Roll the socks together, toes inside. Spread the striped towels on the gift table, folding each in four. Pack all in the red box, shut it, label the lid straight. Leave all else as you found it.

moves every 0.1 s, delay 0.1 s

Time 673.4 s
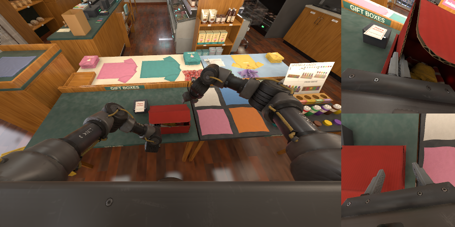C555 R527646375489592537596501528070e590578320 L465676355488526596598489515002e436602312 E500554

R468498507493508498500e449476514
R468501507494508498500e449485508
R469507507496507499500
R469512507498507499500
R470521506499507500500
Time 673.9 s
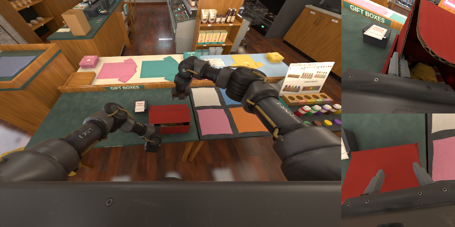C555 R511647378495596527599500515070e564569326 L465675355488526596598489515002e436602312 E500554

R472524506499507500500
R478522505499505500500
R484517504499504500500
R492510502
hold
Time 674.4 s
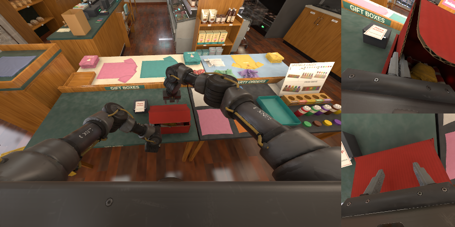C555 R500657381498597525600500506070e543573322 L465675355488526596598489515002e437602312 E500554

R500501500
hold
hold
hold
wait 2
R500500499
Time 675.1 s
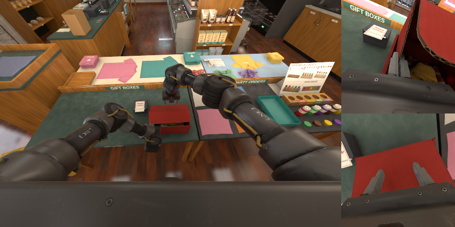C555 R499658381498597526600500506070e541574322 L465675355488526596598489515002e436602312 E500554

hold
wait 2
R500502499
R499504497
R499506495
R499508493500499500500
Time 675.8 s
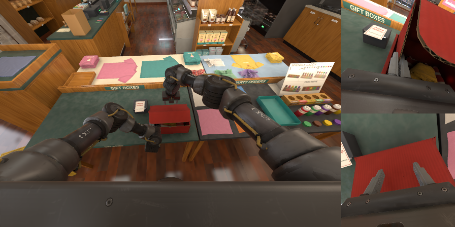C555 R499658380498597526600500506070e542574322 L465675355488526596598489515002e436602312 E500554

R500509492
R500508493
R500506495
R499505496500499500500
hold
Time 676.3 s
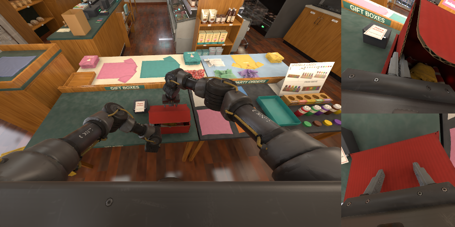C555 R499662377498597526600501506070e544577322 L465675355488526596598489515002e436602312 E500554

hold
hold
L500500500500500500540
hold
hold
hold
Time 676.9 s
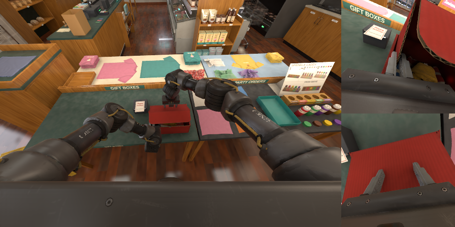C555 R499663377498597526600501507070e545578321 L465676355488525596598489515009e436602312 E500554

hold
hold
hold
R500500499
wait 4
L500499494498502501500
L501497488497505502500
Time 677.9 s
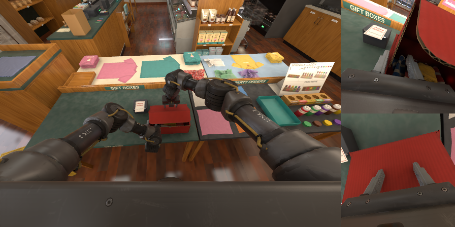C555 R499663376498597526600501507070e545578321 L465676355488525596598489515042e436602312 E500554

L502495481495508504500
L502494479494509506500
L501493479494509506500
L498493483494508505500
L487493486493505503500
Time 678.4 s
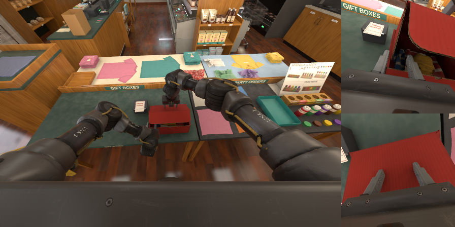C555 R499663376498597526600501507070e545578322 L466673347498533594600497504042e430601313 E500554

L474493488492501501500
L466490491491498501500
L465486493492497500500
L469479496493498500500e458477501
L474474497493498500500e456476498
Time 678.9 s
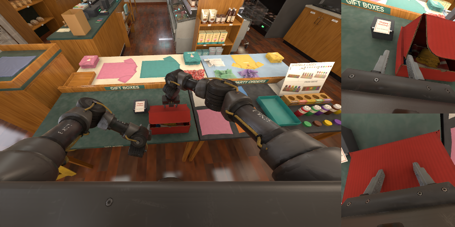C555 R499663376498597526600500507070e545578321 L454669341499546589600500502042e413595314 E500554

L484471498493498500500
L493470497493498499500
L505469497494498499500
L513468498495499499500
L519469499496499500500
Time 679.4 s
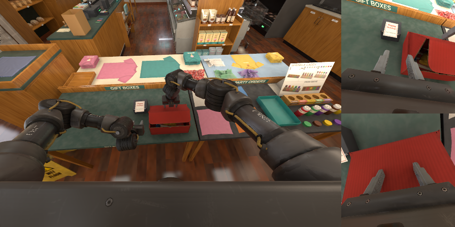C555 R499663376498597526600501507070e545578321 L448655340496556583600500505042e389592305 E500554

L525471499497499500500
L528478499497499500500
L531486500498500499500
L535493501499500499500
L538497501499500500500e536514511
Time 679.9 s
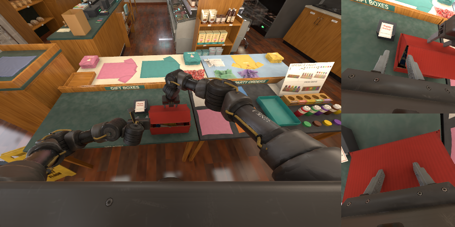C555 R499663376498597526600500507070e545578322 L459643340494562579600500507042e387615286 E500554

L539498500
L539498500
L538500500499500499500
L537501500
L536505501499500500500
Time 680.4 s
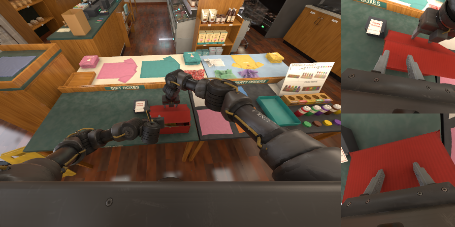C555 R499663376498597526600500507070e545578321 L476642340494563578600500507042e406621291 E500554

L535508503499500500500
L529509503
L521508502
L511505501
L504502500
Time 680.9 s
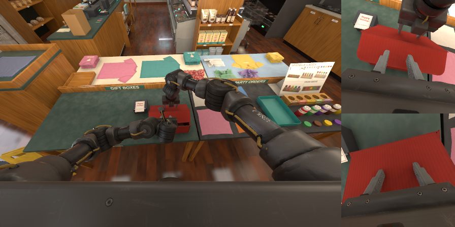C555 R499663376498597526600501507070e545578321 L492646341494564577600500507042e420621295 E500554

hold
hold
hold
L500502501500500500518
L500505501
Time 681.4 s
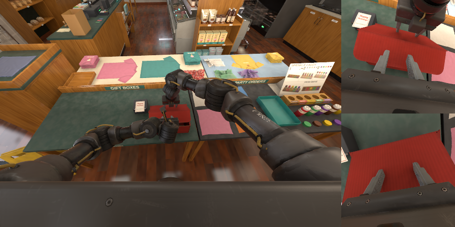C555 R499663376498597526600500507070e545578321 L494646341495564577600500507042e422621296 E500554

L500508502
L500509502
L499510503
L500510502
L500511502
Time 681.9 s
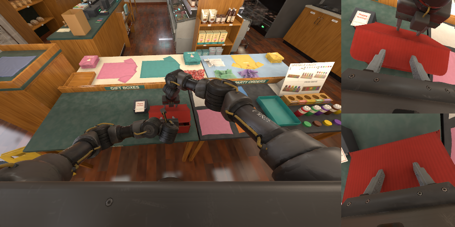C555 R499663376498597526600500507070e545578321 L494650342494564577600500507060e421619297 E500554

R500501499 L500511501
R500501499 L500511501
R500501499 L500510501501500500500
R500501499 L500510502
R500502499 L500511502502500500500
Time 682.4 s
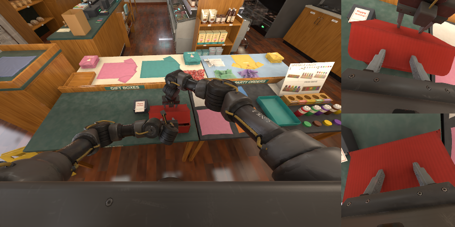C555 R499663376498597526600500507070e545578321 L493655343495563577600500507060e421617300 E500554

L500511502502500500500
R501502499 L500511502503500501500
L500511503503500501500
R501502498 L500510504503500501500
L500510505502500500500
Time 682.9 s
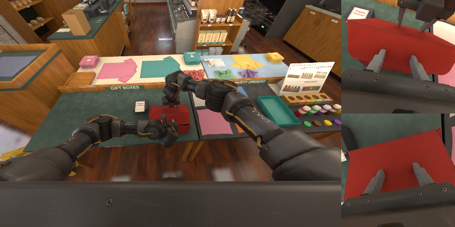C555 R499664376498597526600500507070e545579321 L493660344494560580600500507060e423611306 E500554

R500502498 L500510505503500500500
R500502499 L500510505504500500500
R500503498 L500510504504500501500
R500503498 L500510504504500501500
R500503498 L499509504504500501500
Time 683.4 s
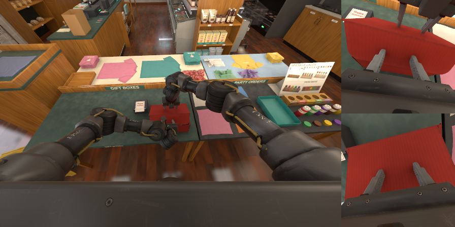C555 R499665375498597526600500507070e546579321 L493665346494555583600500507060e428605310 E500554

R500503498 L499507505504500500500
L499505504
L499503503
hold
hold
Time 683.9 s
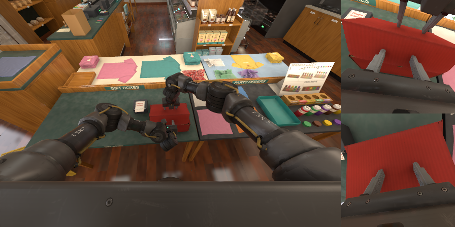C555 R499666374498597526600501507070e546580321 L493668348494550586600500507060e431602313 E500554

hold
L500499499
L501498496499500500500
L501495492497500500500
L502493491496500500500
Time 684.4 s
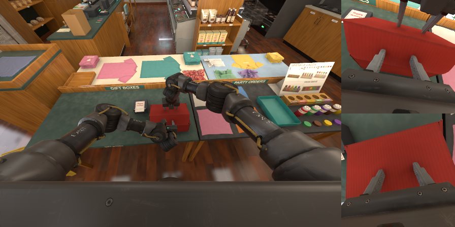C555 R499666374498597526600500507070e546580321 L493668346495551586600500507060e431603312 E500554

L501491490496500500500
L501491491496500500500
L500492492497500500500
L500495495498500500500
L500497497
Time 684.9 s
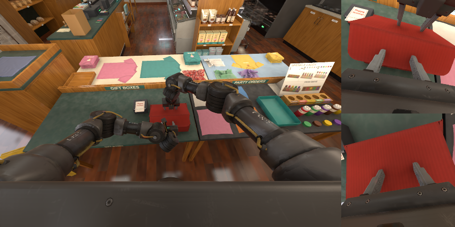C555 R499666374498597526600500507070e546580321 L494664342494556582600500507060e426608308 E500554

hold
hold
hold
R500497503
R501494507501501500500
R501495514503501500500
